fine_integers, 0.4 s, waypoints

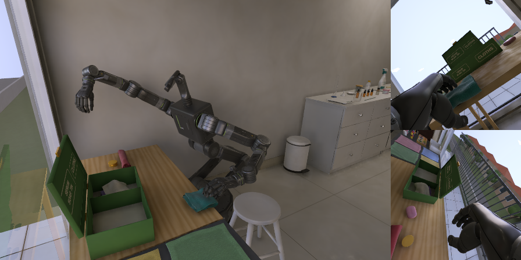R 693 -133 1074, 0 0 -100, 68 74 0, 28, tips 15 26 124, 21 68 126, 4 68 125, -13 69 122, -28 71 109. L 359 535 724, 67 -14 -73, -71 15 -68, 72, tips 15 -3 124, 21 -90 125, 4 -90 125, -13 -90 121, -27 -89 109. Base. Camera 978 1249 1419, -56 -75 -35, -80 60 -1
69334,-13258,107352,-11399,-29247,3,2764,1477,2557,12414,2090,6805,12562,417,6836,12550,-1260,6859,12160,-2786,7065,10895,35916,53500,72351,-16143,19802,-7845,7165,1491,-330,12432,2140,-8999,12519,373,-8992,12499,-1257,-9048,12149,-2696,-8898,10917,0,0,0

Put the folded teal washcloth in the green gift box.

69395,-13218,107297,-11396,-29246,12,2787,1488,2534,12417,2088,6795,12560,420,6842,12547,-1257,6898,12157,-2781,7082,10896,38858,52688,71885,-15935,19577,-8127,7209,1497,-390,12408,2143,-8937,12517,368,-8932,12502,-1253,-9066,12148,-2770,-9177,10789,12,5,0
